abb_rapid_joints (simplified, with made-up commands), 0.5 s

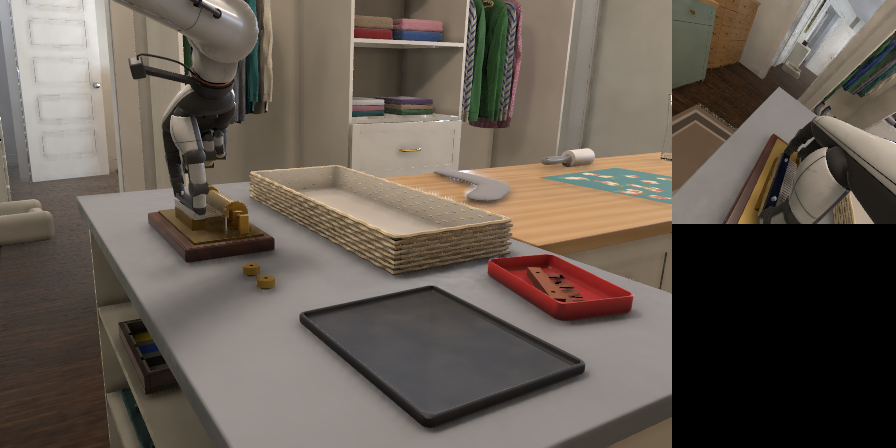R joints 11 21 84 17 69 -91, 696 5 78, 0 0 -100, 69 72 0, 68, tips 22 5 177, 21 125 178, 9 64 89, -15 61 80, -31 59 72. Torso joints 369. Camera -135 -503 287, 92 28 -26, 29 -96 2
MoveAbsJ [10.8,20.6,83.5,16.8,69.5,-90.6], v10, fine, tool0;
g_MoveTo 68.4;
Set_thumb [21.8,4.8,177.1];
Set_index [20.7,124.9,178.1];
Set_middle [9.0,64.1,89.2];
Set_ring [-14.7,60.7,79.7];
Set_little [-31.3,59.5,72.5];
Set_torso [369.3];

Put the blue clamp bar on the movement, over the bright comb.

MoveAbsJ [10.7,20.6,83.4,16.5,69.7,-90.3], v10, fine, tool0;
g_MoveTo 71.1;
Set_thumb [21.5,2.4,176.8];
Set_index [20.8,126.1,178.0];
Set_middle [9.1,64.1,89.1];
Set_ring [-15.0,61.2,79.3];
Set_little [-30.6,59.4,72.5];
